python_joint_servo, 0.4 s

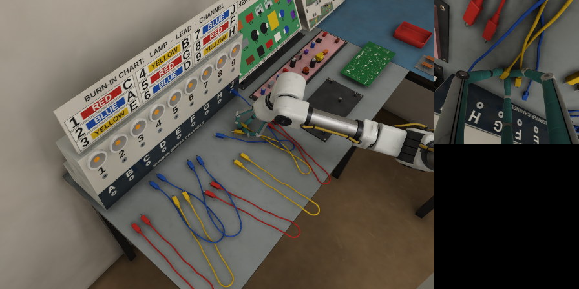R joints 13 41 -18 102 32 -75 -66, 608 -406 12, 44 -2 -90, 4 100 0, 11, tips 0 -14 199, 7 7 197, -8 7 199. Torso joints 451. Base. Camera 265 264 957, 32 -48 -82, -82 -57 1
arm.servo_j([0.235, 0.715, -0.322, 1.773, 0.566, -1.312, -1.144])
arm.gripper.move(0.011)
arm.move_thumb(0.000, -0.014, 0.199)
arm.move_index(0.007, 0.007, 0.197)
arm.move_middle(-0.008, 0.007, 0.199)
torso.move(0.451)
base.move(0.000, 0.000, 0.000)

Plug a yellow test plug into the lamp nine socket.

arm.servo_j([-0.010, 0.661, -0.209, 1.850, 0.337, -0.966, -1.113])
arm.gripper.move(0.000)
arm.move_thumb(0.000, -0.007, 0.197)
arm.move_index(0.005, 0.004, 0.197)
arm.move_middle(-0.003, 0.002, 0.197)
base.move(0.000, 0.000, 0.001)
